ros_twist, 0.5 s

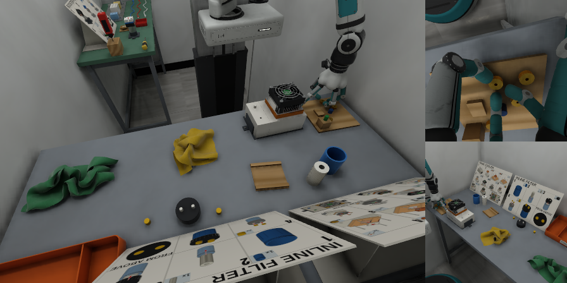R 409 335 18, 0 0 -100, 91 42 0, 26, tips 0 -21 133, 113 -36 129, 12 17 133, -13 17 133, -113 -37 129. Base. Camera 979 -234 578, -64 9 -76, 20 98 -6

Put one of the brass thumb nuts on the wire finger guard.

twist: {linear: {x: 0.000, y: 0.001, z: -0.014}, angular: {x: 0.00, y: 0.00, z: 0.00}}
gripper: {position: 0.014}
thumb: {thumb_x: 0.000, thumb_y: 0.010, thumb_z: -0.002}
index: {index_x: 0.000, index_y: 0.000, index_z: 0.000}
middle: {middle_x: -0.006, middle_y: -0.009, middle_z: -0.002}
ring: {ring_x: 0.006, ring_y: -0.008, ring_z: -0.002}
little: {little_x: 0.000, little_y: 0.000, little_z: 0.000}
cmd_vel: {linear: {x: 0.000, y: 0.000}, angular: {z: 0.000}}
